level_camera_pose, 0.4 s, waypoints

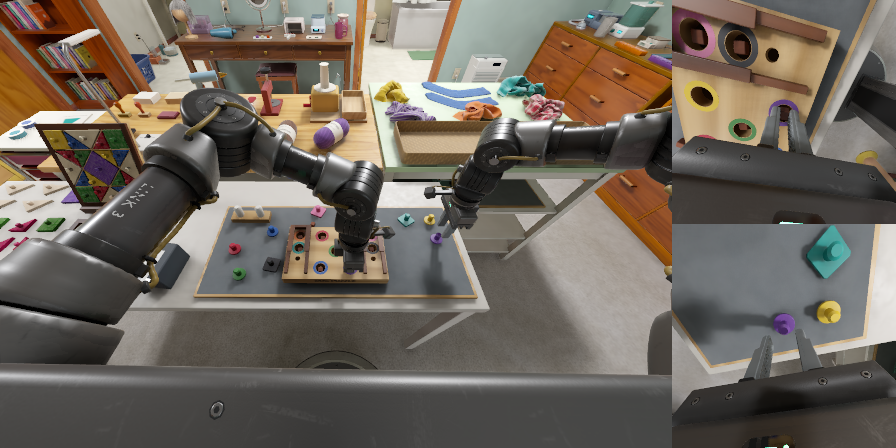R 324 545 392, 0 100 0, 1 0 100, 32. L 41 564 281, 0 100 0, 0 0 -100, 13. Base. Head 1 53. Camera 623, 0 80 60, 100 0 0
R581636348500600500501500600032 L510641320500600500500500400013 B500500500 E500500

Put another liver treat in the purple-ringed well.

L510641320500600500500500400019
